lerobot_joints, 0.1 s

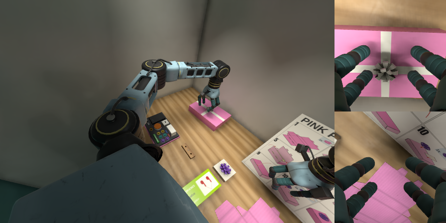R joints 82 25 -83 92 -97 94 -63, 478 -55 116, 0 0 -100, 64 -76 0, 36, tips 19 -26 131, 19 26 131, -19 26 131, -19 -26 131. L joints 91 55 -95 73 93 -88 -65, 542 373 105, -4 -1 -100, -12 99 0, 48, tips 19 32 131, 19 -32 131, -19 -32 131, -19 32 131. Torso joints 641. Base. Head 60 46. Camera 95 71 562, 35 60 -72, 86 -51 0
{"right_j1.pos": 82.3, "right_j2.pos": 24.5, "right_j3.pos": -82.6, "right_j4.pos": 92.1, "right_j5.pos": -97.2, "right_j6.pos": 94.3, "right_j7.pos": -63.3, "right_grip.pos": 33, "right_thumb_x.pos": 18.5, "right_thumb_y.pos": -26.4, "right_thumb_z.pos": 131.2, "right_index_x.pos": 18.6, "right_index_y.pos": 26.2, "right_index_z.pos": 131.1, "right_middle_x.pos": -18.6, "right_middle_y.pos": 26.1, "right_middle_z.pos": 130.9, "right_ring_x.pos": -18.6, "right_ring_y.pos": -25.9, "right_ring_z.pos": 131.0, "left_j1.pos": 90.6, "left_j2.pos": 54.7, "left_j3.pos": -94.9, "left_j4.pos": 73.3, "left_j5.pos": 92.7, "left_j6.pos": -87.7, "left_j7.pos": -64.6, "left_grip.pos": 43, "left_thumb_x.pos": 18.5, "left_thumb_y.pos": 32.3, "left_thumb_z.pos": 131.3, "left_index_x.pos": 18.6, "left_index_y.pos": -32.2, "left_index_z.pos": 131.2, "left_middle_x.pos": -18.6, "left_middle_y.pos": -32.0, "left_middle_z.pos": 131.3, "left_ring_x.pos": -18.6, "left_ring_y.pos": 32.0, "left_ring_z.pos": 131.2, "t1.pos": 641.4, "forward.pos": 0.0, "left.pos": 0.0, "turn_left.pos": 0.0, "pan.pos": 59.6, "tilt.pos": 46.0}

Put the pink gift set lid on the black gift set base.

{"right_j1.pos": 82.3, "right_j2.pos": 24.5, "right_j3.pos": -82.6, "right_j4.pos": 92.2, "right_j5.pos": -97.1, "right_j6.pos": 94.3, "right_j7.pos": -63.2, "right_grip.pos": 32, "right_thumb_x.pos": 18.5, "right_thumb_y.pos": -25.7, "right_thumb_z.pos": 130.8, "right_index_x.pos": 18.6, "right_index_y.pos": 26.4, "right_index_z.pos": 131.1, "right_middle_x.pos": -18.6, "right_middle_y.pos": 26.4, "right_middle_z.pos": 130.8, "right_ring_x.pos": -18.6, "right_ring_y.pos": -25.8, "right_ring_z.pos": 130.9, "left_j1.pos": 89.7, "left_j2.pos": 47.4, "left_j3.pos": -94.0, "left_j4.pos": 62.7, "left_j5.pos": 91.5, "left_j6.pos": -86.0, "left_j7.pos": -69.2, "left_grip.pos": 43, "left_thumb_x.pos": 18.5, "left_thumb_y.pos": 32.3, "left_thumb_z.pos": 131.2, "left_index_x.pos": 18.6, "left_index_y.pos": -32.3, "left_index_z.pos": 131.1, "left_middle_x.pos": -18.6, "left_middle_y.pos": -32.0, "left_middle_z.pos": 131.3, "left_ring_x.pos": -18.6, "left_ring_y.pos": 32.4, "left_ring_z.pos": 131.1, "t1.pos": 641.4, "forward.pos": 0.0, "left.pos": 0.0, "turn_left.pos": 0.0, "pan.pos": 59.5, "tilt.pos": 46.0}
